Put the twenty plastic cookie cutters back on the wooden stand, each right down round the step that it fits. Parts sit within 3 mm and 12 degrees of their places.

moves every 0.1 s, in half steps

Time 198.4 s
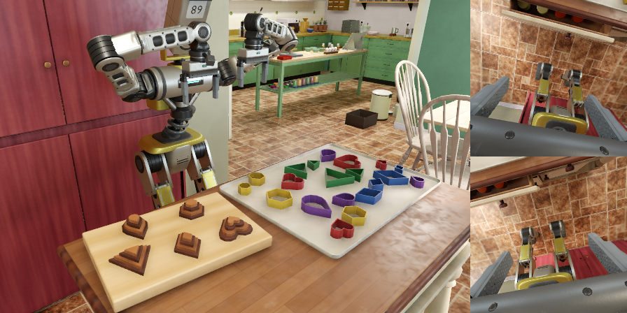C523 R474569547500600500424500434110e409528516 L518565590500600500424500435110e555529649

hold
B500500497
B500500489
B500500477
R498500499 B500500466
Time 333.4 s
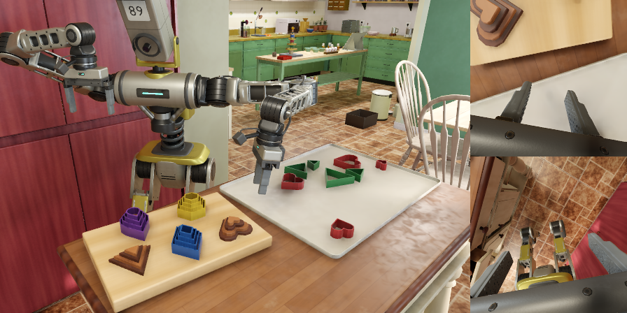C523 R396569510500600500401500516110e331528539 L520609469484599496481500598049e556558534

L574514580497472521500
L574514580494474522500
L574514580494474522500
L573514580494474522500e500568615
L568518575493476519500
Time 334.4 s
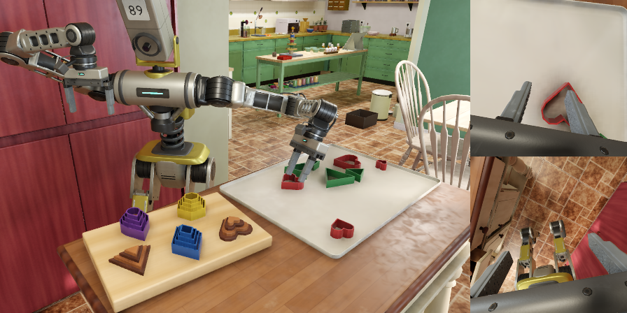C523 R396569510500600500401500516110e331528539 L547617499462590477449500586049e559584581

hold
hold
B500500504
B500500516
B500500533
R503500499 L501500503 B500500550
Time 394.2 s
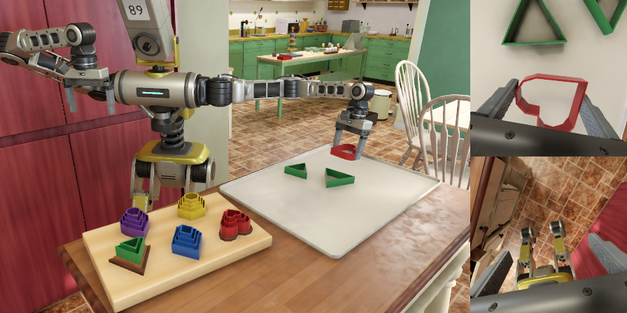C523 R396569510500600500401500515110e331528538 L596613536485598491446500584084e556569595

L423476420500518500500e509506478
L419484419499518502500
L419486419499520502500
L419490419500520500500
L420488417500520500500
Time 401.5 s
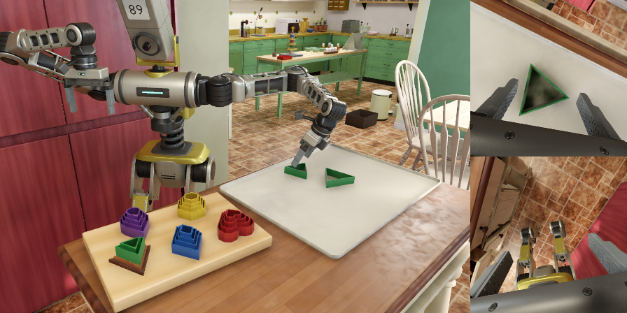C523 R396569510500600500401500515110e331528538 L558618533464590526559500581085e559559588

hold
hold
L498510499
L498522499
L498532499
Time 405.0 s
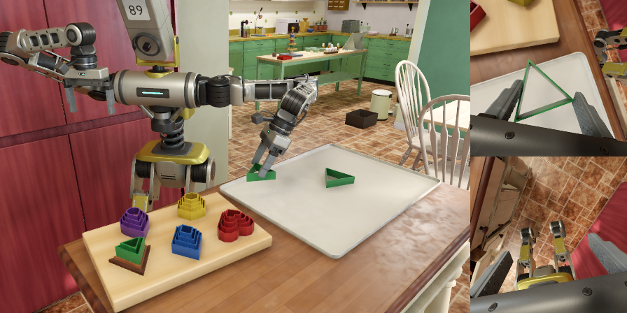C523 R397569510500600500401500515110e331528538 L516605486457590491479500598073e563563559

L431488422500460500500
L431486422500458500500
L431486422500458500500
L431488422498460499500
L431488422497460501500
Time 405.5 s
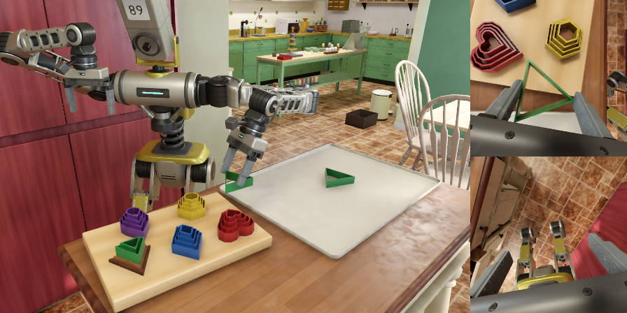C523 R397569510500600500401500515110e331528538 L497602466464590477446500584073e557567536

L431486422499458502500e458500413
L431486422500458500500e447496412
L431486422498460499500
L428488423500460500500
L430488424500460500500
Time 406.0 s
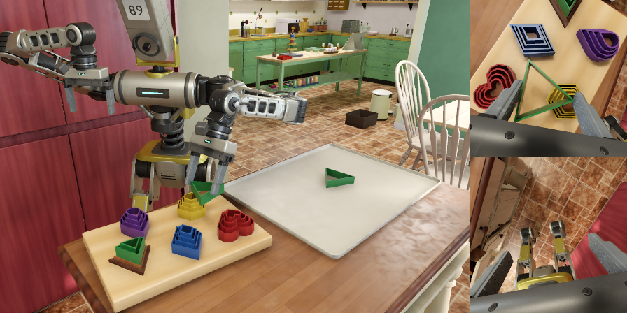C523 R396569510500600500401500515110e331528538 L480599447473590466421500562073e542567513

L431488422500460500500
L431488422498458499500
L431488422497458501500
L431490422500460500500e392474448
L431496422500460500500
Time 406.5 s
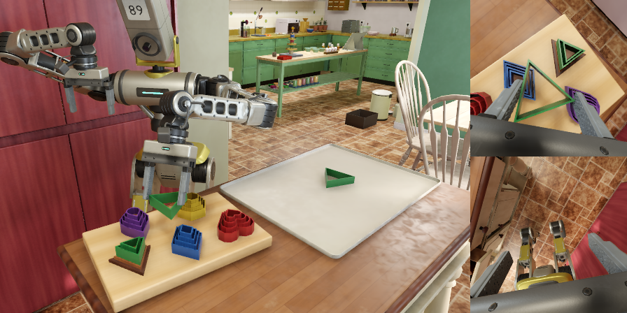C523 R397569510500600500401500515110e331527538 L460595424489590458403500525073e516563495

L433504423498460499500
L440520431497464501500
L449530440497470501500
L468536460500480500500
L485534481500490500500
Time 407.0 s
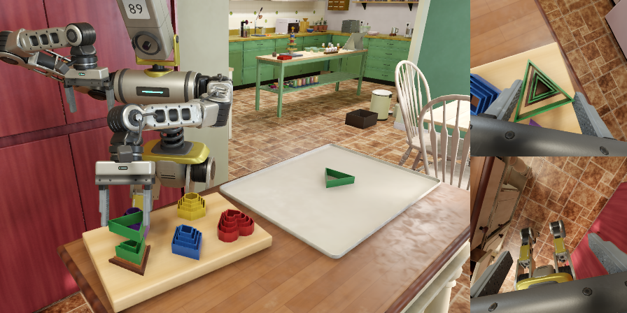C523 R396569510500600500401500515110e331527538 L445599408501590456400500497073e485561490

L499522493
hold
hold
hold
L500506500
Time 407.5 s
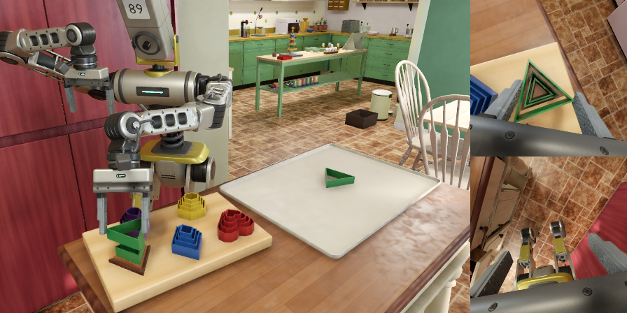C523 R396569510500600500401500515110e331527538 L445603407502590456400500494073e484562490

L500514500497500501500
L500528500
L502538501
L502542501
L500540500
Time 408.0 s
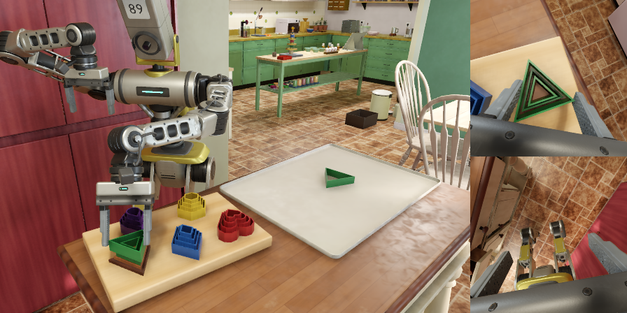C523 R396569510500600500401500515110e331527538 L445611407502589455400499494073e486567490

L498532499
L500522500
L500514500
L500508500500500500510
L500502500500500500507
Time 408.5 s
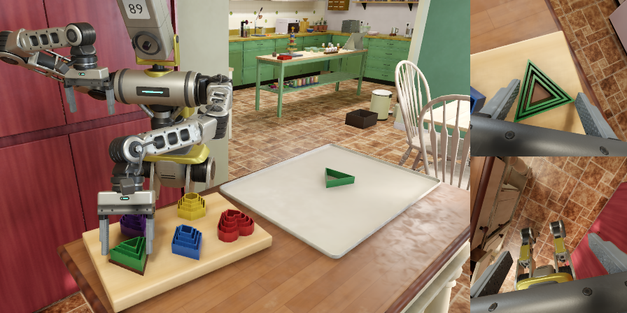C523 R397569510500600500401500515110e331527538 L445616407502589455400499494081e486570490

hold
L500500500
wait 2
L500492500
L500478500
L505458504500502500500
L514446511500504500500
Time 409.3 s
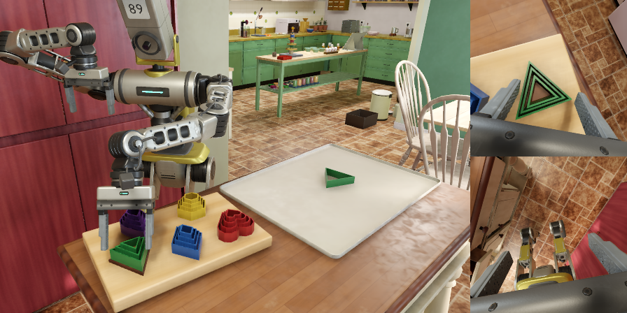C523 R396569510500600500401500515110e331527538 L445611407502589455400499495080e486568490

Re502500501 L539446530500510500500e577476502
L562454550500516500524
L581472566502522501500
L588486571502524501500
L589502572503524499500
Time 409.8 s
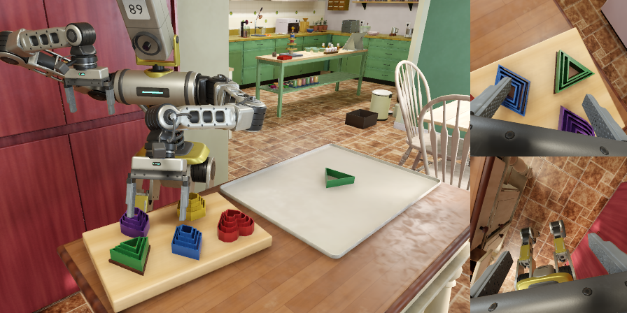C523 R397569510500600500401500515110e331527538 L461601420495589455401499510104e515565495

L589508572501524498500
L589510572502524501500e609508568
L591510573502524501500e599504575
L591512573503524499500e594502586
L589512574501524498500
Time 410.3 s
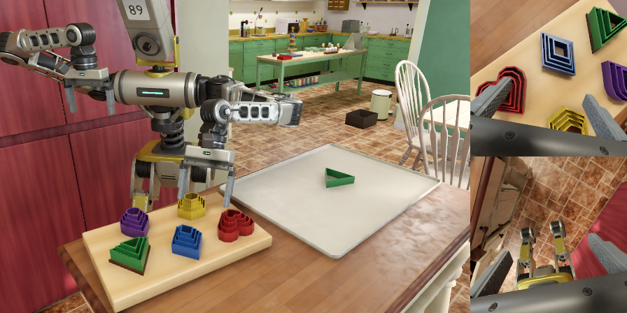C523 R397570510500600500401500515110e331528538 L485603439486589457405500531104e543567513

L589510574500524500500
L589510572502524501500
L589508572503524499500
L589508572503524499500
L589508572500524500500
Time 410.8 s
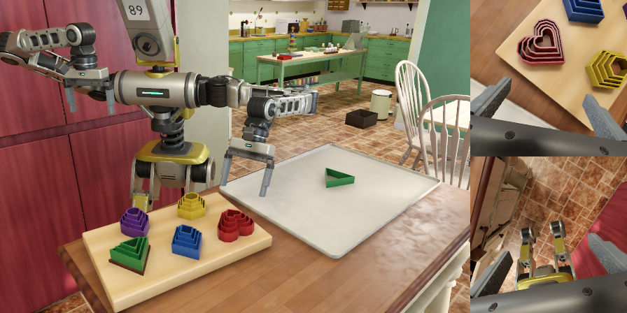C523 R396569510500600500401500515110e331528538 L509605459477590462414500552104e559566541

L589508572500524500500
L589510572501524498500
L588510571501524498500
L588508571500524500500e502490583
L589508572502524501500e497496574
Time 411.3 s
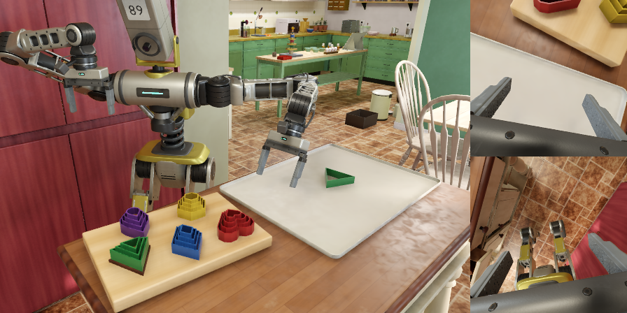C523 R396569510500600500401500515110e331528538 L532608478469590468427500569104e563562567

L589508572500526500500e495500566
L589510572501526498500
L589510574501524498500
L590510575501524498500
L591508573500524500500
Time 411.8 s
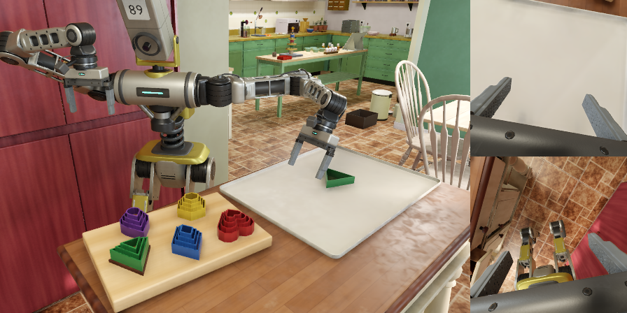C523 R396569510500600500401500515110e331527538 L556610498463590475444500583104e561561582

L589510572500524500500
L586512570501524498500
L581516566501524498500
L569522555501520498500
L553526541501514498500
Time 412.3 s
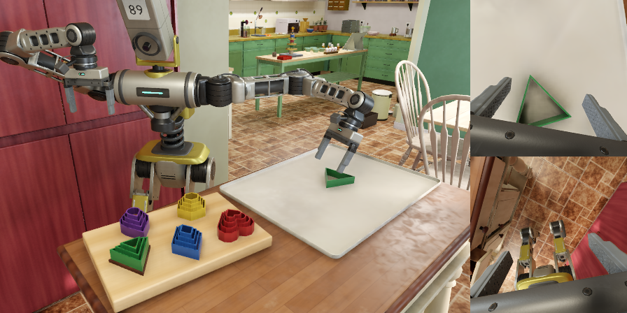C523 R397569510500600500401500515110e331527538 L578614516459590483463500593104e560562585

L533524525501510498500
L514520511
L505512504
hold
hold
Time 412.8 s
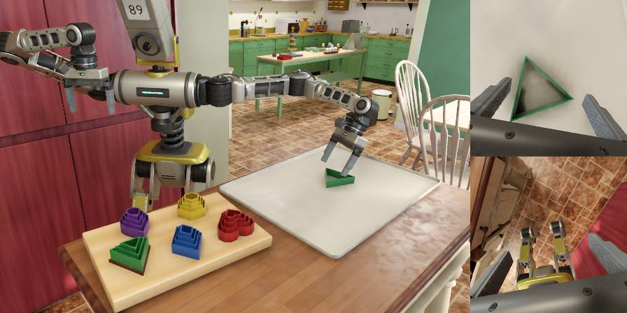C523 R396569510500600500401500515110e331527538 L582618520459590486467500594104e560562584

hold
L501510498
L501520498
L499530497
L498534499
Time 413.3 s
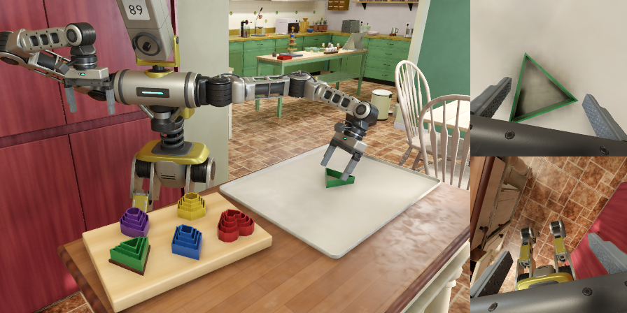C523 R397569510500600500401500515110e331527538 L582623519459590486467500594104e560563583

L500530500
L502520501
L500510500
hold
hold
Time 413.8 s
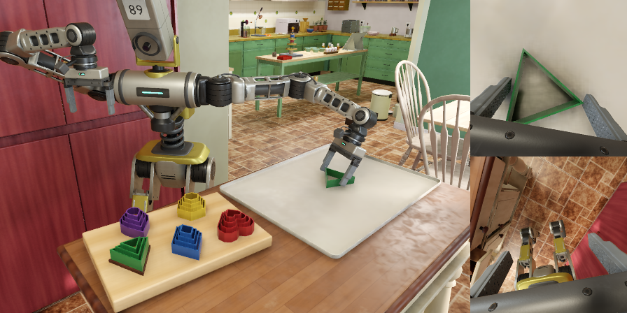C523 R396569510500600500401500515110e331527538 L582626519459590486467500594104e561564582

L500498500500500500484
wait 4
L500500500500500500496
hold
hold
L500490500
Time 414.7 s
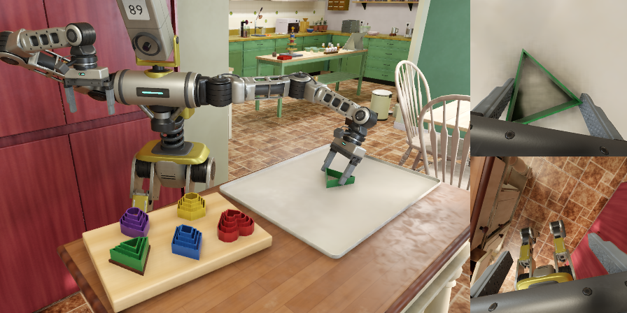C523 R397569510500600500401500515110e331527538 L582626519459590486467500594091e561564582

L500476500
L495456496500498500500
L484438488500496500500
L461432470500490500500
L439436451499484502500
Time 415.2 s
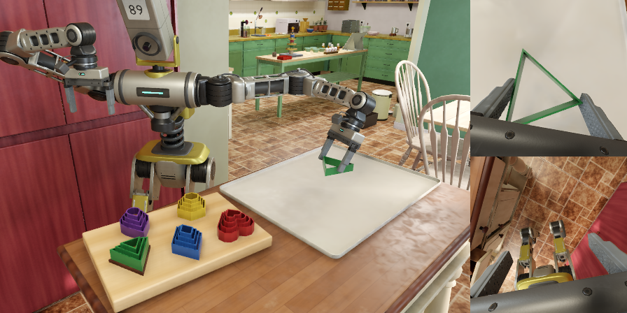C523 R397569510500600500401500515110e331527538 L577612515460590483462500592091e560561584

L422450436499480502500e499502502
L414464430500478500500
L411478428500476500500
L411488428499476502500
L411492428499476502500
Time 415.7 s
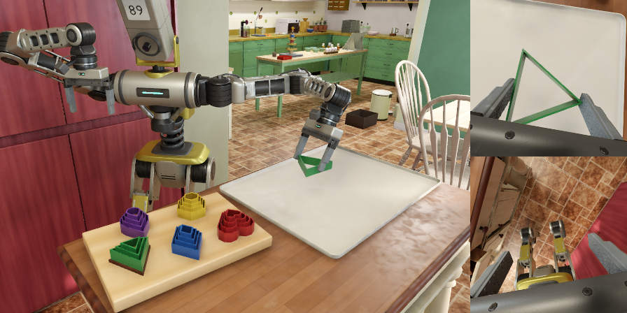C523 R396569510500600500401500515110e331528538 L554605496464590475444500583091e561561581

L411492428499476502500
L411492428500476500500
L411490428500476500500
L411490428499474502500
L411492428499474502500
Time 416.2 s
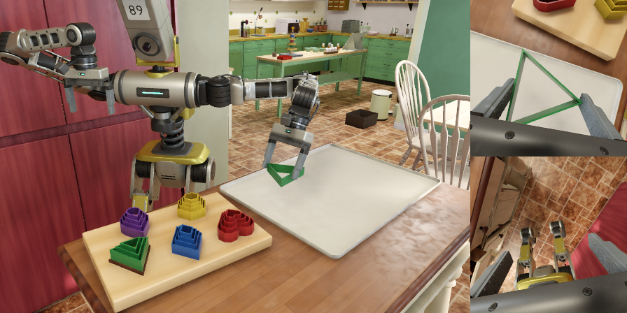C523 R397569510500600500401500515110e331528538 L530603477470590468426500568091e563561566

L411492428500476500500
L411492428500476500500
L411492428500476500500
L411492428499476502500
L413490427499476502500
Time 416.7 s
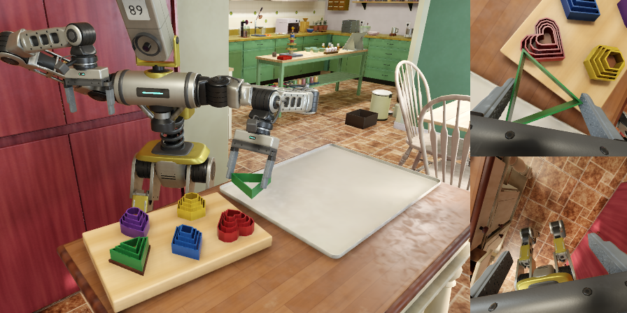C523 R397569510500600499401500515110e331528538 L506601457478590462414500551091e559566539

L412490429498474499500e451508394
L412492429498474499500
L411492428500476500500
L412494429500476500500
L411492428500476500500
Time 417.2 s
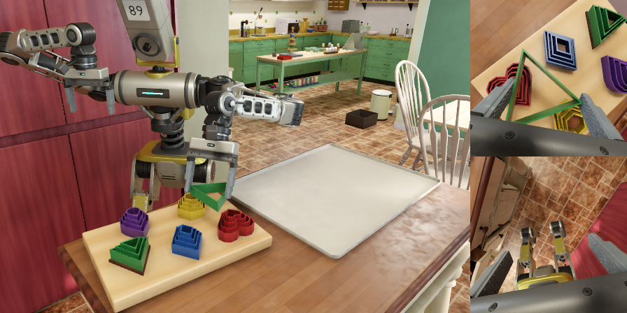C523 R397569510500600500401500515110e331528539 L483599438487590459404500530091e541568512

L410490430499476502500
L411490430497478501500
L412492429498478499500
L412494429500476500500
L412498429500476500500e373476459
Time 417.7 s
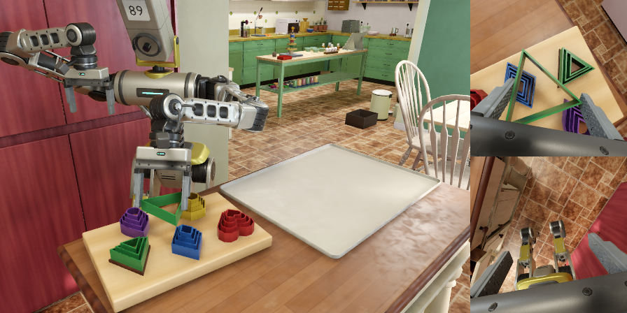C523 R396569510500600500401500515110e331528539 L459597419496590457400500508091e513565494

L416506430498478499500
L429516441497482501500
L445526453497486501500
L467528471498490499500
L485524486
